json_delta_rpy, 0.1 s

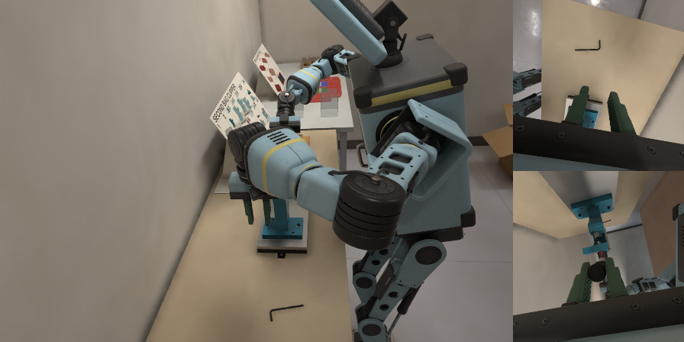R 352 -141 231, -1 91 -42, -100 0 1, 21. L 366 342 291, 0 0 -100, 100 0 0, 30. Base. Camera 208 1034 851, 18 -84 -52, -98 -15 -11

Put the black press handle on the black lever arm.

{"right": {"position": {"x": -0.5, "y": 3.8, "z": 0.0}, "grip": 0.00}}
